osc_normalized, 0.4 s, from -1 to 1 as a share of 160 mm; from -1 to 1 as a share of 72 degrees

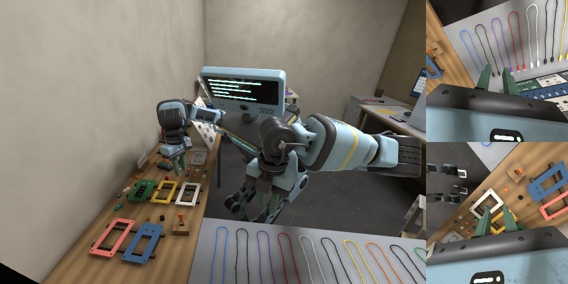R 541 45 205, -4 8 -100, 93 37 -1, 26. L 433 383 252, -1 0 -100, -34 94 0, 26. Base. Camera 758 634 645, -47 -75 -46, -85 53 -1

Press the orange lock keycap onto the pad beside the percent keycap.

[0.145, 0.100, -0.603, 0.029, 0.017, 0.062, 0.53, 0.000, 0.000, 0.000, 0.000, 0.000, 0.000, 0.53, 0.000, 0.000, 0.000]
